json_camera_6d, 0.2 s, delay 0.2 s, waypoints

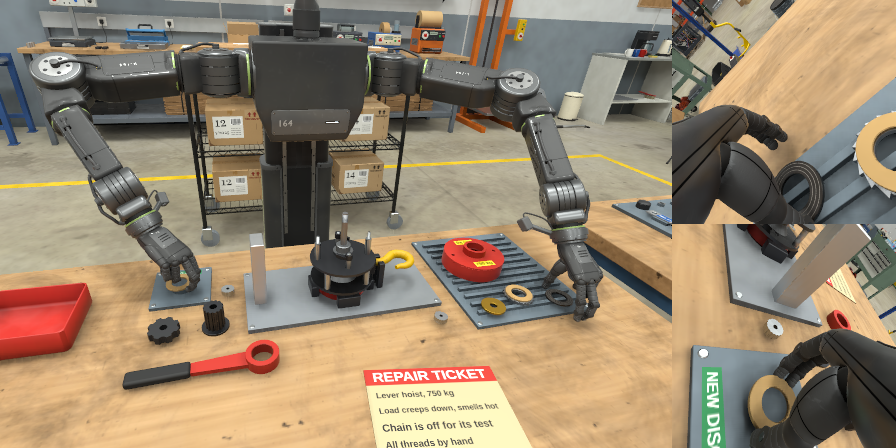R -304 112 764, -4 87 49, 90 25 -36, 45, tips 13 6 105, 20 63 105, 6 64 105, -8 34 52, -17 33 47. L 449 151 768, -4 87 49, -25 -48 84, 81, tips 12 10 103, 20 -84 105, 6 -84 105, -9 -34 56, -18 -33 50. Base. Camera 508, 4 -87 -49
{"right": {"position": [-0.304, 0.112, 0.764], "rotation": [0.436, -0.421, 0.795, 0.899, 0.246, -0.363], "gripper": 0.045, "thumb": [0.013, 0.006, 0.105], "index": [0.020, 0.063, 0.105], "middle": [0.006, 0.064, 0.105], "ring": [-0.008, 0.034, 0.052], "little": [-0.017, 0.033, 0.047]}, "left": {"position": [0.449, 0.151, 0.768], "rotation": [-0.968, 0.086, -0.238, -0.249, -0.483, 0.839], "gripper": 0.081, "thumb": [0.012, 0.010, 0.103], "index": [0.020, -0.084, 0.105], "middle": [0.006, -0.084, 0.105], "ring": [-0.009, -0.034, 0.056], "little": [-0.018, -0.033, 0.050]}, "base": [0.000, 0.000, 0.000]}

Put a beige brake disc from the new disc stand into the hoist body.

{"right": {"position": [-0.281, 0.060, 0.736], "rotation": [0.436, -0.421, 0.795, 0.899, 0.244, -0.364], "gripper": 0.031, "thumb": [0.014, 0.019, 0.104], "index": [0.019, 0.055, 0.104], "middle": [0.005, 0.057, 0.104], "ring": [-0.008, 0.034, 0.049], "little": [-0.017, 0.033, 0.044]}, "left": {"position": [0.421, 0.115, 0.748], "rotation": [-0.968, 0.085, -0.236, -0.247, -0.483, 0.840], "gripper": 0.081, "thumb": [0.013, 0.011, 0.103], "index": [0.020, -0.084, 0.105], "middle": [0.006, -0.084, 0.105], "ring": [-0.009, -0.033, 0.056], "little": [-0.018, -0.033, 0.049]}, "base": [0.000, 0.000, -0.001]}
